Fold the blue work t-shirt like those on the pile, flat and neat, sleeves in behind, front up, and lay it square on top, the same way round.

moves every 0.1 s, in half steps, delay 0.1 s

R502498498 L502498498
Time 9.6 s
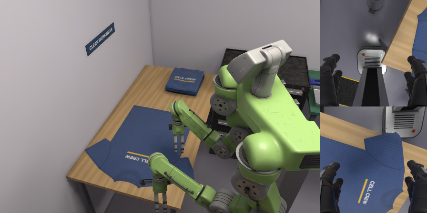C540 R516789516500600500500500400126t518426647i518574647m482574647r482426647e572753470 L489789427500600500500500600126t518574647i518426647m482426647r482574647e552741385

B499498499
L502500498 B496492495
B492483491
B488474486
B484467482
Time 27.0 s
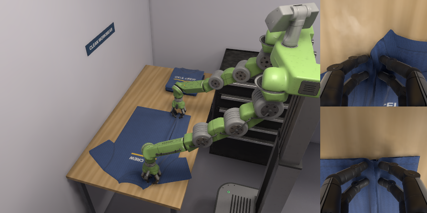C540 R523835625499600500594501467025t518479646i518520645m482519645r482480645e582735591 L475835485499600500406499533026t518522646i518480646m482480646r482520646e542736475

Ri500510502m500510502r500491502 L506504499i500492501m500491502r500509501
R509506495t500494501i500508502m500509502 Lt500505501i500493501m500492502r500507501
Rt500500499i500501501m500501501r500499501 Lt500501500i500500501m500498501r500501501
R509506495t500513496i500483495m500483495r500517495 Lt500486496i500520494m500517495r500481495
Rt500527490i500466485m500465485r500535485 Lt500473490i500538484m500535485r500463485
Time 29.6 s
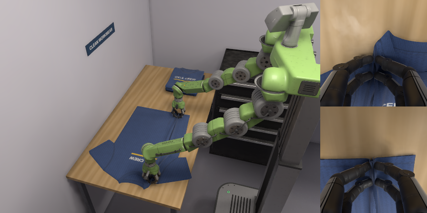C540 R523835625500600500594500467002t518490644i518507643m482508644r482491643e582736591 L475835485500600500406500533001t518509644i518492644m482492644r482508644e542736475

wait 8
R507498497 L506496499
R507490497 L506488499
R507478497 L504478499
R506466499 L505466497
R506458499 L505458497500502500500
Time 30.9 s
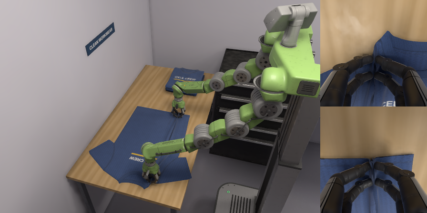C540 R523833625500600500594500467002t518490644i518507643m482508644r482491643e587740589 L475832485500600500406500533001t518509644i518492644m482492644r482508644e547739474

R506452499 L505452497
R504452499 L503450496
R502452500 L502452498
R502452500500500500500 L502454500
R502452500502500502500 L502454500500500502500
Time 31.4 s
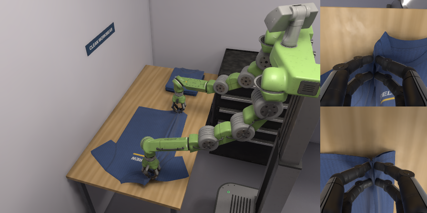C540 R524820625499600500594501467002t518490644i518507643m482508644r482491643e591742587 L475820484499600500406499534001t518509644i518492644m482492644r482508644e551740474

R502452498501500504500 L502452498501500504500
R504452499501500506500i500462472 L504450499501500506500
R504452499501500506500 L502450498501500506500
R504452501501500504500 L502452498501500504500
R502452500501500504500r500539472 L502454498503500505500
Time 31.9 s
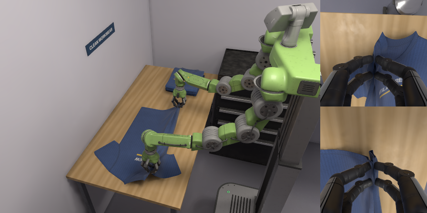C540 R524807625494600502594506467002t518490644i518507643m482508644r482491643e595743585 L475807484494600501406494534001t518509644i518492644m482492644r482508644e556741473

R502454500501500504500 L502454498503500505500
R500454498503500507500 L502454498501500504500
R502454498503500507500m500462471 L502454500501500506500
R504458499501500504500 L504458499501500504500
R504464501501500504500 L502464498501500504500
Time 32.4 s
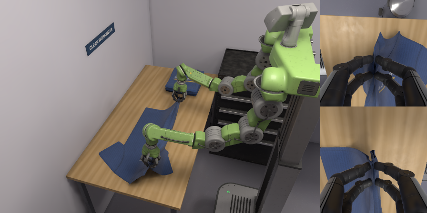C540 R524795625489599504594512467002t518490644i518507643m482508644r482491644e597743584 L475794484489599503406488533001t518509644i518492644m482492644r482508644e559740472

R502474500 L502474498
R500482500 L502482500502500502500
R500488500 L502490500
hold
hold
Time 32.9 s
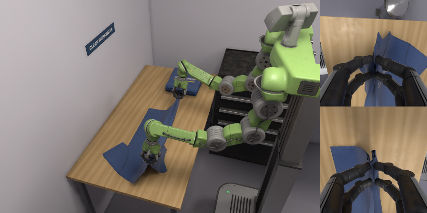C540 R524790625488599504594513467001t518490644i518507643m482508644r482491644e597742584 L475789484487599504407486533001t518509644i518492644m482492644r482508644e559740472

L502498498
hold
hold
hold
R502500498500500502500
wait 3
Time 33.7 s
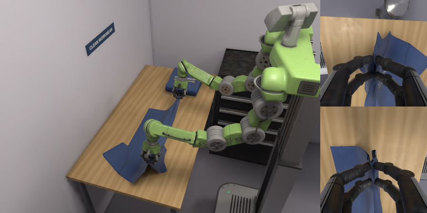C540 R524790625487599504593514467001t518490644i518507643m482508644r482491644e598742584 L475789484487599504407486533001t518509644i518492644m482492644r482508644e559740472

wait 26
R504490499502500502500 L504490499
R506482499 L505482497502500502500
R508474499501500504500 L507476495501500506500
R511470498503500507500 L509470495503500507500
R513462496503500509500 L513462496503500509500
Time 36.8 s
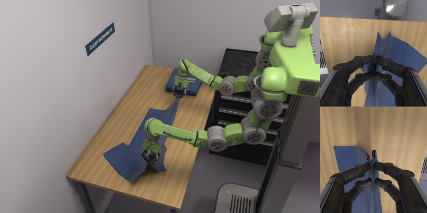C540 R524786625484599505593516467001t518490644i518507643m482508644r482491644e600742583 L476786484484599505407484533001t518509644i518492644m482492644r482508644e562740471

R513456496502500511500 L515456495502500511500
R515450496504500511500 L517452493504500511500
R519446495504500513500 L517446493504500511500
R521442494504500513500 L520442491504500513500
R523442494506500513500 L524440490506500513500
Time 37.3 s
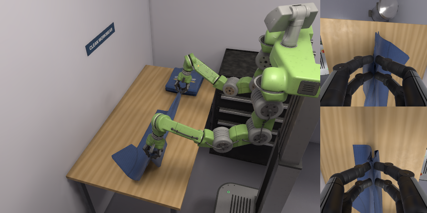C540 R528773624474596508591528468001t518489644i518507643m482508644r482491644e606743580 L479773483474596508409473532001t518509644i518492644m482492644r482509644e568741470

R523442494505500515500 L526442490506500513500
R526442492504498515500 L526444490506500513500
R526444492504500513500 L526446490504500513500
R526448492504500513500 L526446488504500513500
R528450491504500513500 L528448489506500513500
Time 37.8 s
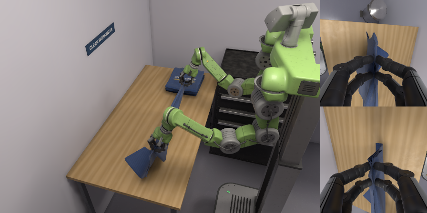C540 R534757622461591513586541470001t518489644i518507643m482508643r482491644e612743578 L486757480461591512414459530001t518509644i518493644m482493644r482509644e576741468

R530448491505500515500 L528450489506500513500
R530450491505500515500 L530450489504500513500
R532452491504500513500m500462472 L533450487504500513500
R534452490504500513500 L533452487506500513500
R534452490504500513500r500539471 L535452488506500513500
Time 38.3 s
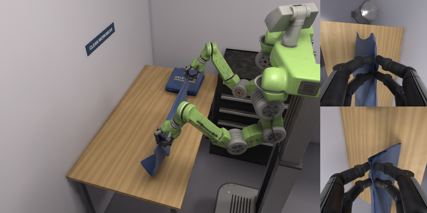C540 R542744620449584517579554472001t518489644i518507643m482507643r482491644e619744575 L493743477450585517420447528001t518509644i518493643m482493644r482509644e584741466

R537454488504500513500t501529482 L537454486504500513500r500459469
R539454488506500513500 L537454486504500513500
R541456487504500513500 L539456485504500513500
R543456487504500513500 L544454483504500513500
R543458485504500513500 L543456485506500513500
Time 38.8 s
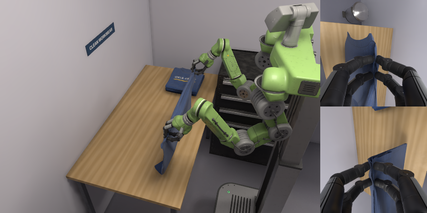C540 R551731617439576520572565474001t518489645i518506643m482507643r482491644e625744572 L503731474439577520427436526001t518509644i518493643m482493644r482509645e591741465

R545458484504500513500 L545458486506500513500
R547460486504500513500 L545460484504500513500
R547460484504500513500 L548460482504500513500
R547462484504500513500 L548462482504500513500
R547466484504500513500t500530481 L545466484504502513500
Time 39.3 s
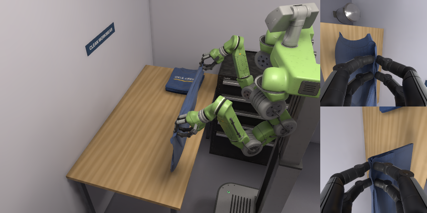C540 R563719613430567524563574477001t518489645i518506643m482507643r482491644e632745568 L515719470430567523436426523001t518510644i518493643m482493643r482509645e599742464

R545470486504500511500 L543470485504502511500
R541474489505500509500 L539474486505500509500e509508497
R532478489503500509500 L532478489503500509500
R526482490501500506500 L526482490503500507500
R521488494501500504500m500462472r500540470 L520486491503500505500
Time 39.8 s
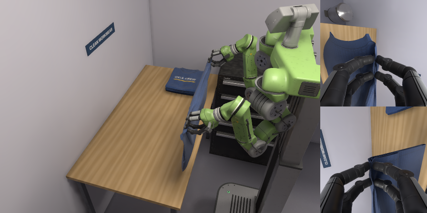C540 R574712609423559526555581480001t518489645i518505642m482507643r482491644e635746566 L526711467424559525444420521000t518510644i518493643m482493643r482509645e602744464

R517492497501500504500 L513490494
R509494497 L509496497
hold
hold
L500498498500500502500
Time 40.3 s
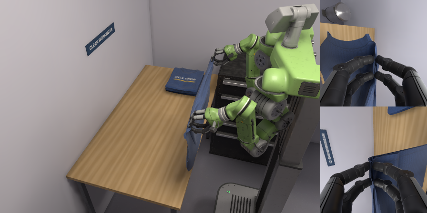C540 R576710608422557526554582481001t518489645i518505642m482507643r482491644e636746566 L528710466423558526445419520000t518510644i518493643m482493643r482509645e603744464

hold
hold
hold
hold
L500500498
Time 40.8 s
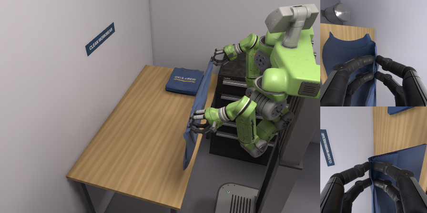C540 R576710608422557526554582481001t518489645i518505642m482507643r482491644e636746566 L528710466422558526446418520000t518510644i518493643m482493643r482509645e603744464

hold
L500500498
hold
hold
hold
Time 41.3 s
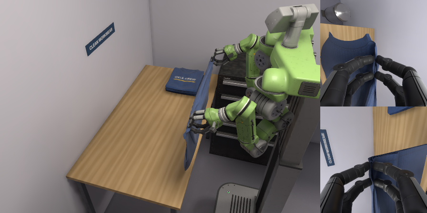C540 R576710608422557526554582481001t518489645i518505642m482507643r482491644e636746566 L528710466422558526446418520000t518510644i518493643m482493643r482509645e603744464

hold
hold
hold
hold
hold
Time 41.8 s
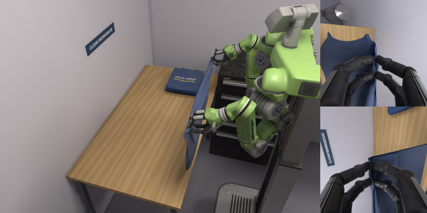C540 R576710608422557526554582481001t518489645i518505642m482507643r482491644e636746566 L528710466422558526446418520000t518510644i518493643m482493643r482509645e603744464

hold
hold
hold
hold
hold
R502506500e504500490 L502506500500500498500
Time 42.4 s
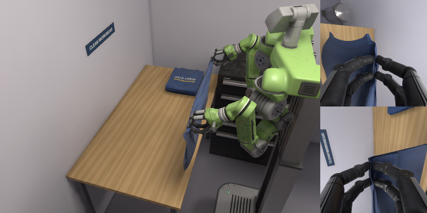C540 R576710608422557526554582481001t518489645i518505642m482507643r482491644e636746566 L528710466422558526446418520000t518510644i518493643m482493643r482509645e603744464

R502514500498500498500 L500516500
R500522500499500496500 L500524500498500498500
R496528501499500496500 L498528500499500496500
R491532503497500493500 L494532501499498494500
R485532504497500491500 L491534505497498491500
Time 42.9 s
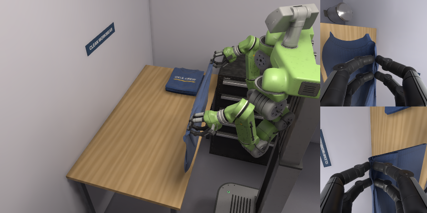C540 R575716609424560525556580480001t518489645i518505642m482507643r482491644e637748562 L527716466424560526443420520000t518510644i518493643m482493643r482509645e606747466

R479528506498500489500 L484530507495500491500e498502500
R472522509496500489500 L476524508496500489500e483500493
R502500500500500500500 L502500498500500500500
hold
hold
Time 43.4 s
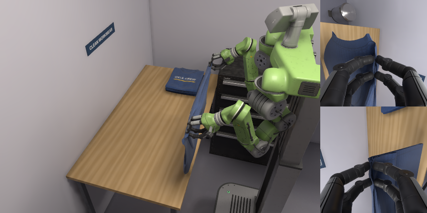C540 R574720609426563524559578479001t518489645i518505642m482507643r482491644e637748562 L526719467426563524441422521000t518510644i518493643m482493643r482509645e606747466

hold
hold
hold
hold
hold
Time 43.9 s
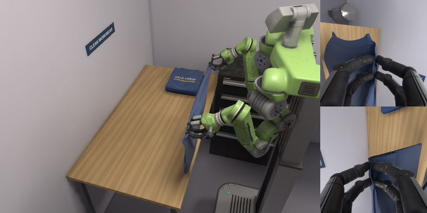C540 R574720609426563524559578479001t518489645i518505642m482507643r482491644e637748562 L526719467426563525441422521000t518510644i518493643m482493643r482509645e606747466

R507492497500500502500 L504494499502500502500
R511484498501500504500 L507486497501500504500
hold
hold
hold
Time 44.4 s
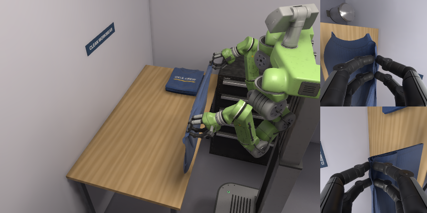C540 R575718609425561525558579479001t518489645i518505642m482507643r482491644e637748562 L527717466425561525442421520000t518510644i518493643m482493643r482509645e606747466

L500498500
hold
hold
hold
hold
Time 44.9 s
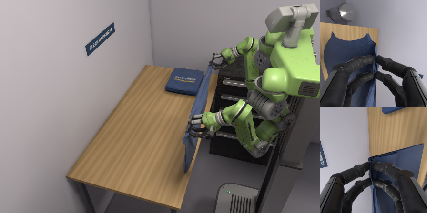C540 R575718609425561525558579479001t518489645i518505642m482507643r482491644e637748562 L527717466425561525442421520000t518510644i518493643m482493643r482509645e606747466

hold
hold
hold
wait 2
R498500500 L498500500
R502500500 L502500500
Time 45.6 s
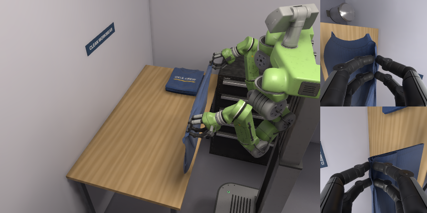C540 R575718609425561525558579479001t518489645i518505642m482507643r482491644e637748562 L526717466425561525442421520000t518510644i518493643m482493643r482509645e606747466

hold
R502498498 L502498498
hold
hold
hold
